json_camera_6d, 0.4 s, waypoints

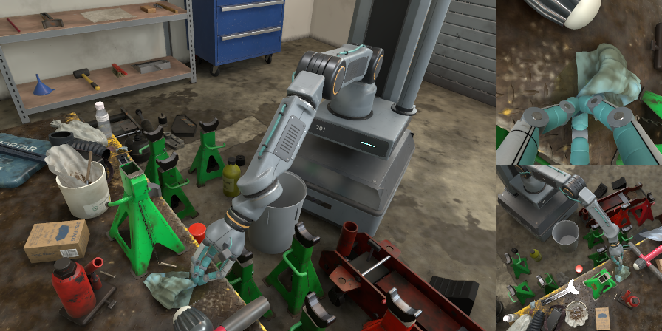R -110 253 778, -54 83 16, -74 -56 37, 0, tips 0 -6 148, 7 2 149, -8 5 149. Camera 980, 4 -80 -60
{"arm": {"position": [-0.110, 0.253, 0.778], "rotation": [-0.399, -0.080, -0.913, -0.742, -0.557, 0.373], "gripper": 0.000, "thumb": [0.000, -0.006, 0.148], "index": [0.007, 0.002, 0.149], "middle": [-0.008, 0.005, 0.149]}}

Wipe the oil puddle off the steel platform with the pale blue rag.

{"arm": {"position": [-0.126, 0.274, 0.749], "rotation": [-0.351, -0.147, -0.925, -0.726, -0.581, 0.368], "gripper": 0.001, "thumb": [0.000, 0.005, 0.142], "index": [-0.008, -0.005, 0.140], "middle": [0.009, -0.005, 0.139]}}
